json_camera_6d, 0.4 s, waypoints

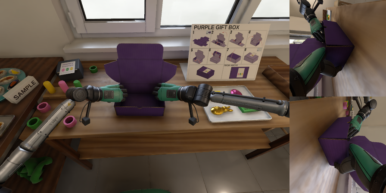R 85 -10 624, -7 -10 99, -100 -1 -7, 9, tips 15 38 122, 20 63 125, 4 62 124, -13 60 122, -27 61 109. L -125 3 630, 6 -2 100, -100 1 6, 3, tips 15 -38 123, 22 -55 124, 5 -56 125, -12 -57 121, -28 -58 110. Base. Head -3 40. Camera 502, 1 -66 -75
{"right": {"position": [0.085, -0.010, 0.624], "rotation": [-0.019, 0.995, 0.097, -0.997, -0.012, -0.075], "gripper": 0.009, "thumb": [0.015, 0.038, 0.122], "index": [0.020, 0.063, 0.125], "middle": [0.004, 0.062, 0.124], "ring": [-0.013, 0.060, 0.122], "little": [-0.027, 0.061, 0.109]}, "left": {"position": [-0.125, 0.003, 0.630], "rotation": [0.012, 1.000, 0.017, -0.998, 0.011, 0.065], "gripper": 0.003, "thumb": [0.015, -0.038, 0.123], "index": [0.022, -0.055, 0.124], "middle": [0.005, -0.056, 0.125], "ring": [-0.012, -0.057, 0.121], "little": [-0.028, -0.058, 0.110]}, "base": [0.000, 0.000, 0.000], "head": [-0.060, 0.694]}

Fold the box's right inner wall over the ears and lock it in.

{"right": {"position": [0.086, -0.003, 0.632], "rotation": [-0.019, 0.995, 0.095, -0.997, -0.012, -0.076], "gripper": 0.000, "thumb": [0.018, 0.069, 0.107], "index": [0.020, 0.038, 0.114], "middle": [0.005, 0.051, 0.119], "ring": [-0.012, 0.054, 0.120], "little": [-0.027, 0.060, 0.109]}, "left": {"position": [-0.127, 0.011, 0.639], "rotation": [0.012, 1.000, 0.026, -0.998, 0.010, 0.067], "gripper": 0.000, "thumb": [0.020, -0.073, 0.104], "index": [0.020, -0.040, 0.117], "middle": [0.005, -0.045, 0.120], "ring": [-0.012, -0.053, 0.119], "little": [-0.027, -0.054, 0.109]}, "base": [0.000, 0.000, 0.000], "head": [-0.060, 0.694]}
